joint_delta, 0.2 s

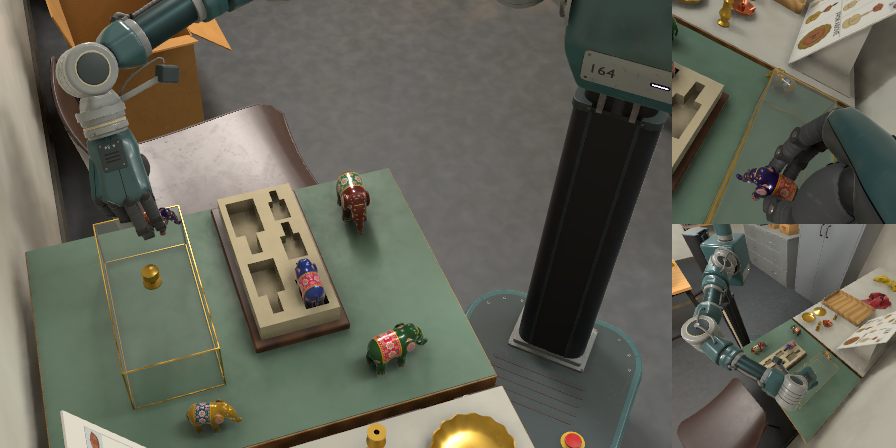R joints 50 79 -56 60 124 -74 -65, 467 -530 142, -12 13 -98, 78 63 -1, 17, tips 15 30 124, 24 62 125, 6 63 125, -10 42 56, -22 41 51. Torso joints 703. Base. Camera 1125 87 1079, -60 -30 -74, -45 90 0

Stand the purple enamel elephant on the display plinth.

R491503504512508448429485t501511497i499494498m500495498r500500500l501499501 B500500500
